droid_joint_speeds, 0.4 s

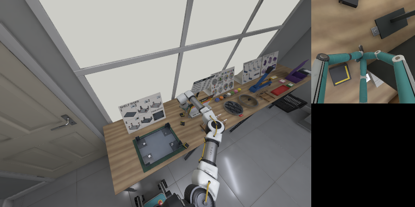R joints 106 60 -106 55 -109 80 -40, 654 -665 38, 6 -45 -89, -80 -56 23, 4, tips 0 -10 198, 5 3 197, -7 5 199. Torso joints 246. Base. Camera 166 -46 964, 59 -29 -75, -44 -90 0

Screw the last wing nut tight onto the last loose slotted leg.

[0.00, 0.00, 0.00, 0.01, 0.00, 0.01, 0.00, 1.00, 0.000, 0.005, 0.000, -0.010, -0.007, -0.005, 0.004, 0.002, -0.001, 0.000, 0.000, 0.000, 0.000]
